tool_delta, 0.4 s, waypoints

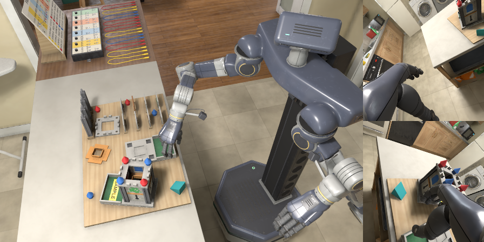R -68 1060 745, 0 100 1, -52 1 -85, 58, tips 15 11 124, 24 83 125, 6 84 125, -10 40 66, -21 39 60. L 311 940 391, 0 100 0, 92 0 38, 96, tips 15 12 123, 21 -106 124, 4 -106 125, -13 -107 122, -28 -104 102. Base. Camera 1219, -3 77 64, 100 3 0

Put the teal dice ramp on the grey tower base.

R579588573500501506501t500500500i500500500m500500500r500500499l500500500 L499500500 B500500500
